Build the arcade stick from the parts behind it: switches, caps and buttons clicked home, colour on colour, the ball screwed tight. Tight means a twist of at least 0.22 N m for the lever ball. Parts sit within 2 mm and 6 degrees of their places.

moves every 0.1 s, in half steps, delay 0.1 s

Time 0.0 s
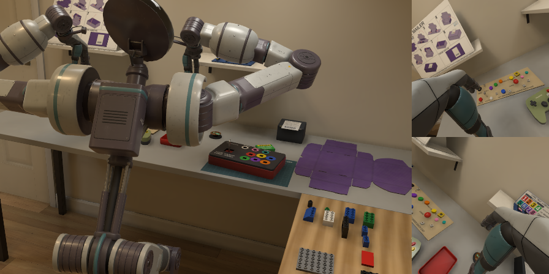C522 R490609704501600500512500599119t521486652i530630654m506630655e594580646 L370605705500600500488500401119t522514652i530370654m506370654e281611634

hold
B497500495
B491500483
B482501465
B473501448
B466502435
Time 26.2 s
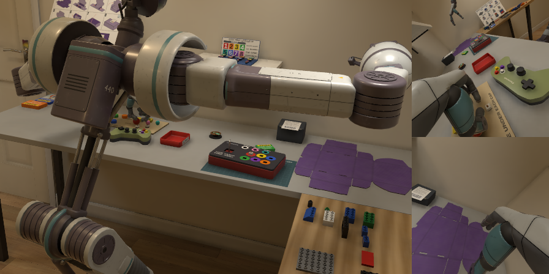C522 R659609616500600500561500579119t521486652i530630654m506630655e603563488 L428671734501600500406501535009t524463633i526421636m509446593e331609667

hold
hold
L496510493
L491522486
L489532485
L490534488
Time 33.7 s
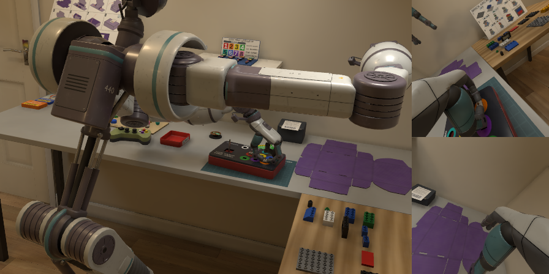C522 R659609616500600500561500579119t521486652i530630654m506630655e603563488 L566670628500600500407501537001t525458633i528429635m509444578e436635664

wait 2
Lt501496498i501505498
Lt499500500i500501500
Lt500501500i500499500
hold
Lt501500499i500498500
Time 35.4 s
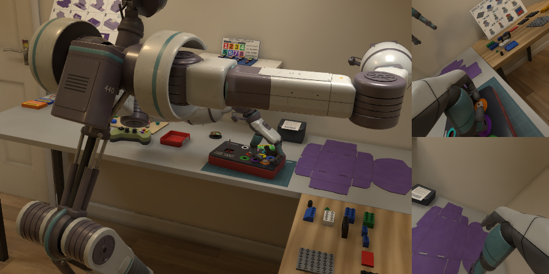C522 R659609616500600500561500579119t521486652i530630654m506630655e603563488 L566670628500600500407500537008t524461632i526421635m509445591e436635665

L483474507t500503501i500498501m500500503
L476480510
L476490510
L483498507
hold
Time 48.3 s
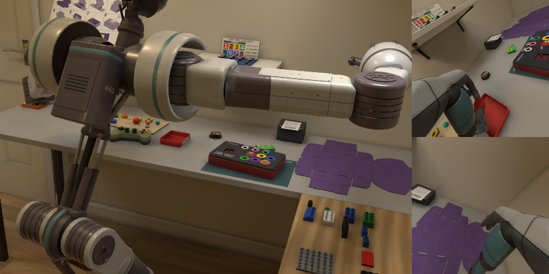C522 R659609616500600500561500579119t521486652i530630654m506630655e603563488 L475653691500600500424500435011t525465633i526421635m509445579e339619667

L605500440e614548523
L605500442500506500500e617544520
L605500440e618538515
L605500440500506500500e619532511
L605498440502506499500e619528507
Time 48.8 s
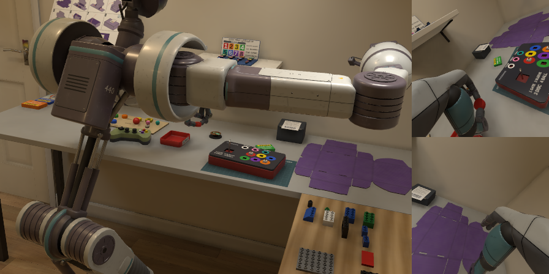C522 R659609616500600500561500579119t521486652i530630654m506630655e603563488 L501653676500600500421500439011t525465633i526421635m509445579e368630673

L605500440e618524501
L605500440500504500500e618520496
L605498440500504500500e617514493
L605500440500506500500e614514489
L603500441502506499500e612510484
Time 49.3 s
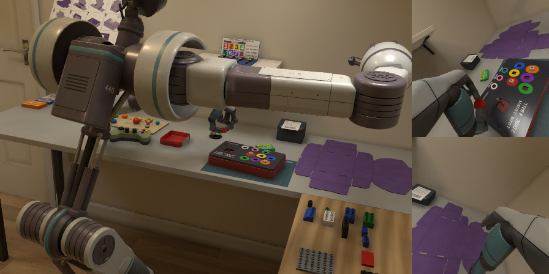C522 R659609616500600500561500579119t521486652i530630654m506630655e603563488 L527653661500600500419499442011t525465633i526421635m509445579e398636673

L601508441e605510480
L597520442501504497500e597510474
L582536453499504498500e573514471
L559550467499504498500e544518472
L533550484
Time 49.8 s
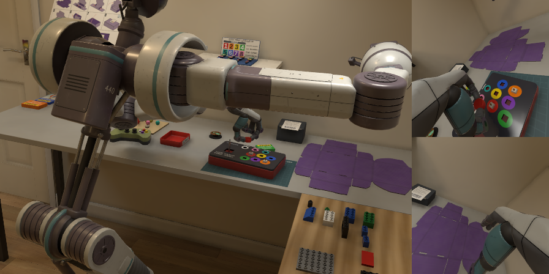C522 R659609616500600500561500579119t521486652i530630654m506630655e603563488 L550658647499600500416499445011t525465633i526421635m509445579e423638667

L512542492
L502524499
hold
hold
hold
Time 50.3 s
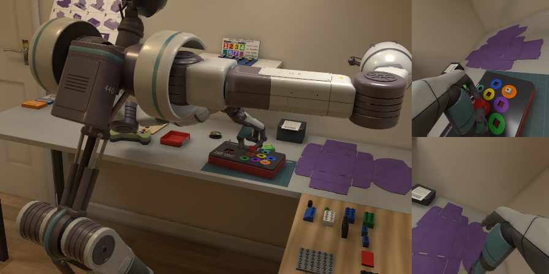C522 R659609616500600500561500579119t521486652i530630654m506630655e603563488 L553665645500600500416500446011t525465633i526421635m509445579e425642664

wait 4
L501504502
L499510503
L499512503
L498512501
L500510500
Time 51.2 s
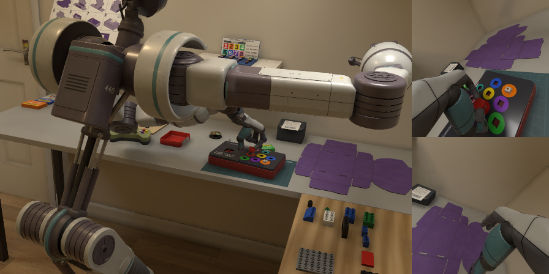C522 R659609616500600500561500579119t521486652i530630654m506630655e603563488 L553667646500600500416500446011t525465633i526421635m509445579e424642663

L500510500
L500508500
L500506500
hold
hold
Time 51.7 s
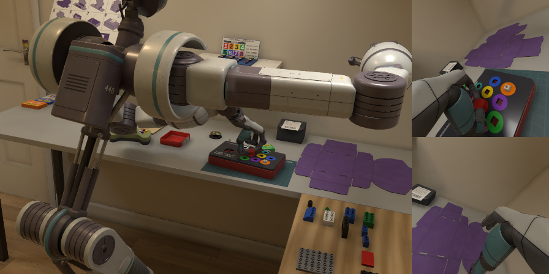C522 R659609616500600500561500579119t521486652i530630654m506630655e603563488 L553669646500600500416500446011t525465633i526421635m509445579e424643663

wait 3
Lt500495499i501506498
Lt500501500i500501500
Li500499500
hold
Lt500501500i500499500
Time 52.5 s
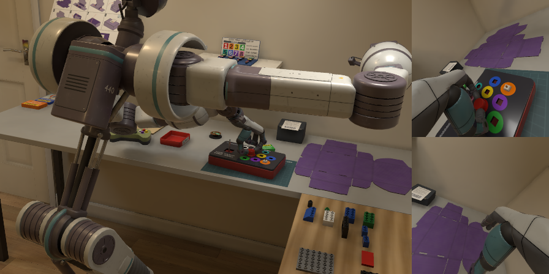C522 R659609616500600500561500579119t521486652i530630654m506630655e603563488 L553669646500600500416500446013t524466633i526419635m509445579e424643663

hold
Lt500505500i499496500
Lt500505500
Lt500503500i499496500m500500501
Lt500499500m500501507
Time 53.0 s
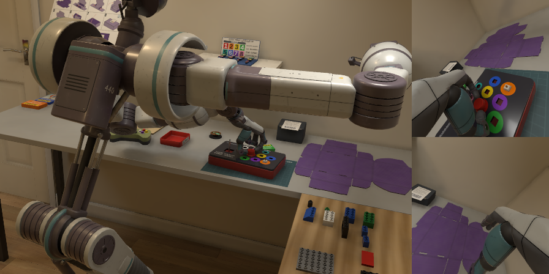C522 R659609616500600500561500579119t521486652i530630654m506630655e603563488 L553669646500600500416500446020t524471633i525415635m509445579e424643663

Li500499500m500500507
Lt500499500m500500508
L500494500m500500507
L500482500m500500506
L492474494
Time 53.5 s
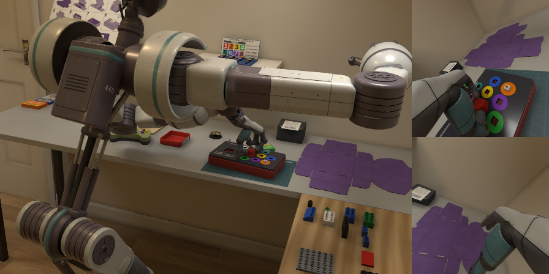C522 R659609616500600500561500579119t521486652i530630654m506630655e603563488 L553668646500600500416500446019t524470633i525414635m509446590e424643663

L479476486
L471484480
L474492483m500500501e485498507
L484498488e491498505
hold
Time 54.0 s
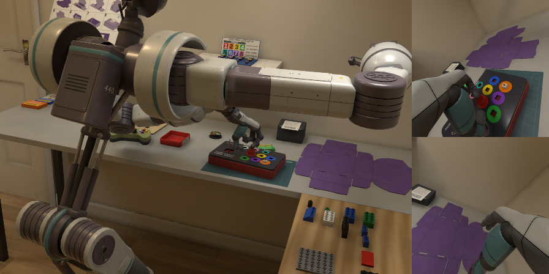C522 R659609616500600500561500579119t521486652i530630654m506630655e603563488 L548664643501600500416501446020t524470633i525414635m509446593e422643664

L499502498
hold
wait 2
L500506500
L500514500
L500526500
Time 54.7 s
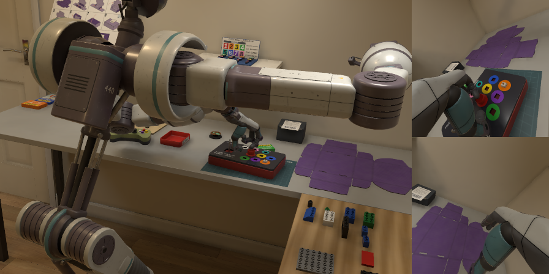C522 R659609616500600500561500579119t521486652i530630654m506630655e603563488 L547664642500600500416500446020t524470633i525414635m509446593e421643664

L500534500
L498536501
L497536499
Li499498505
L497534497i499497506
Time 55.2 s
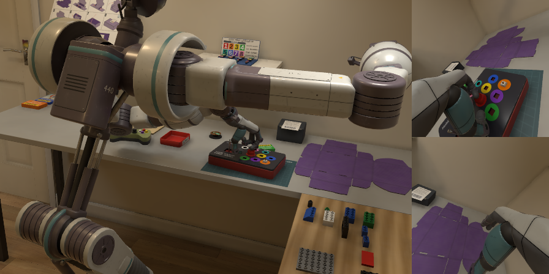C522 R658609615500600500561500579119t521486652i530630654m506630655e603563488 L548667642503600501416503446019t524470633i526415631m509446593e419644663

Li499497507
Li498496508
L497534497499502509500i498495509
Li498495509
Li498494509
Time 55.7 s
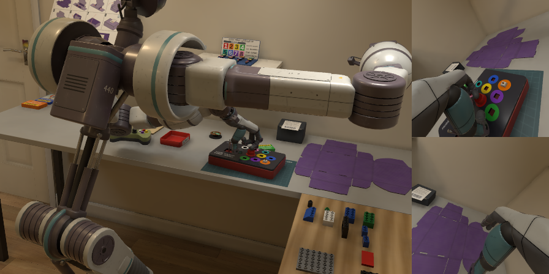C522 R658609615500600500561500579119t521486652i530630654m506630655e603563488 L548666643504600501416504446019t524470633i526416632m509446593e419645663

L497530497t500497500i499499505
L497518497t500495500i500502503
L494496500
L488462502t500497500e510478518
L469440516499500504500t500498500i500503501e494468527
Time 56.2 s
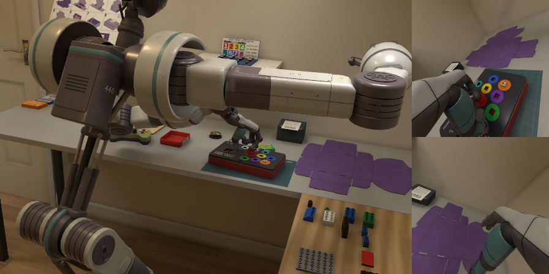C522 R659609616500600500561500579119t521486652i530630654m506630655e603563488 L547665642501600500416501446013t524465633i526417635m509446593e420644663

L444432536501498502500t500498500i500503500e465466534
L421452554t500501500i500502500e429474533
L406474563t500498498i501505498m500500497e406482529
L402490568498498501500t500499500i500501500m499500500e392486523
L402500568t500498500i500502500m499500500e386486517
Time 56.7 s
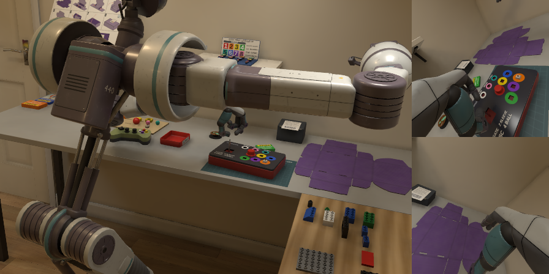C522 R659609616500600500561500579119t521486652i530630654m506630655e603563488 L533653652501600501416501445010t524464633i526421635m509445592e408638671

L402500568t500495499i501505499m500500497e384480511
L402500568501498502500t500500501i500499501m500500501e385476507
L400502569501496502500e384472503
L400502569i499496501
L400502569498498501500
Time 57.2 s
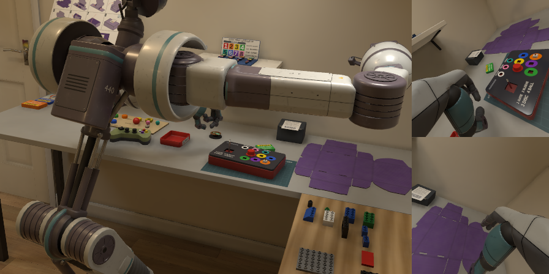C522 R659609616500600500561500579119t521486652i530630654m506630655e603563488 L506653671500600501417501444008t525462633i526422635m508446593e379633673

L402500568498498501500
L402502568e389458487
L402500568500498500500e390450484
L399502567500498500500
L399500567500496500500
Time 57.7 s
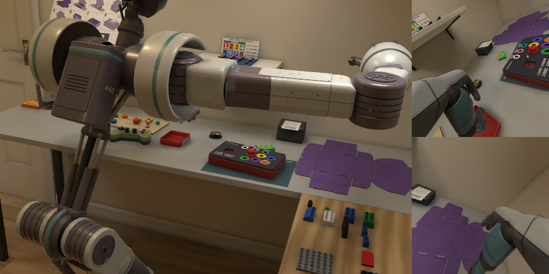C522 R659609616500600500561500579119t521486652i530630654m506630655e603563488 L482653688500600500418501442009t525462634i526421635m508446593e351623671

L400502569
L402502568
L402500568500498500500
L401500567e421436468
L400500569500496500500e427434468
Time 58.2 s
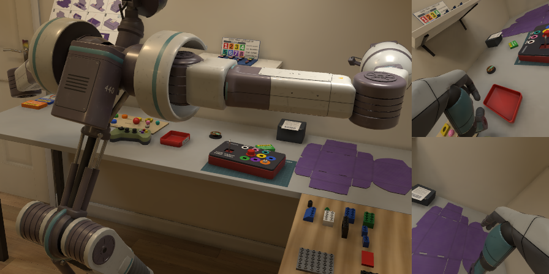C522 R659609616500600500561500579119t521486652i530630654m506630655e603563488 L457653705500600501419500441009t524462634i526421635m508446593e327610663

L400500569e434434468
L399502567
L399502567500498500500
L401500567
L402500568500498500500
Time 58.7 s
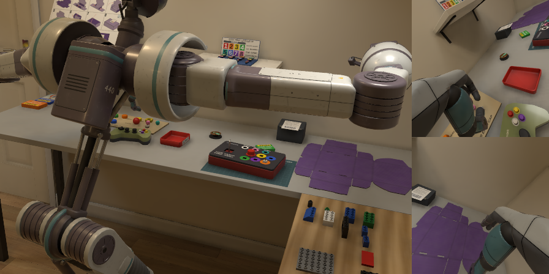C522 R659609616500600500561500579119t521486652i530630654m506630655e603563488 L432653722500600501420501440009t525462634i526421635m508446593e311595656

L402500568500498500500
L402500568500496500500
L401500567
L401502567
L401502567500498500500
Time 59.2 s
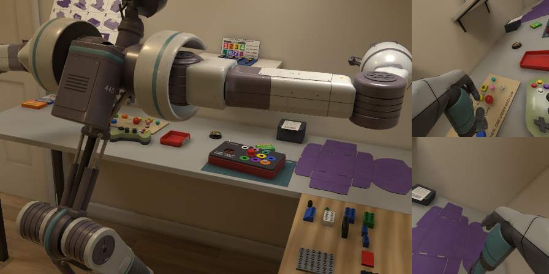C522 R659609616500600500561500579119t521486652i530630654m506630655e603563488 L408653739500600500421500438009t524462634i526421635m508446593e303585650

L402500568
L401500567500498500500
L401502567500498500500
L401504567e504498505
L404510568500498500500
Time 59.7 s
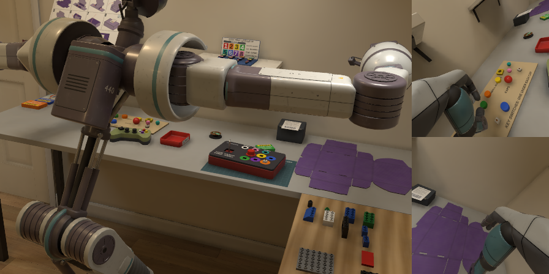C522 R659609616500600500561500579119t521486652i530630654m506630655e603563488 L386653754501600500422500437009t524462634i526421635m508446593e301582648

L409526564
L421552554501496502500
L440568542
L464572526
L485562511
